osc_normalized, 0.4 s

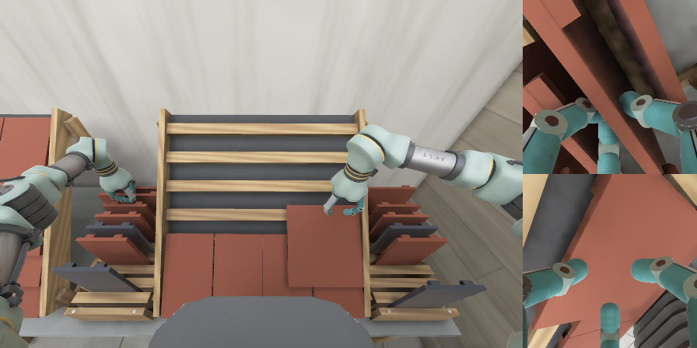R 471 -233 1073, 7 1 -100, -100 0 -7, 42, tips 0 -29 147, 25 14 146, -25 14 147. L 591 524 968, 3 0 -100, 100 -1 3, 5, tips 0 17 146, 3 -5 145, -7 -5 143. Base. Head 0 42. Camera 113 4 1539, 74 0 -67, 0 -100 0

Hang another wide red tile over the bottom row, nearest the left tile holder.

[-0.207, -0.297, -0.052, -0.001, 0.010, 0.000, 0.42, 0.000, 0.000, 0.000, 0.000, 0.000, 0.000, 0.000, 0.000, 0.000, 0.002, 0.001, 0.081, 0.000, 0.000, 0.000, 0.68, 0.000, 0.000, 0.000, 0.000, 0.000, 0.000, 0.000, 0.000, 0.000, 0.000, 0.000, 0.000, 0.000, 0.000]
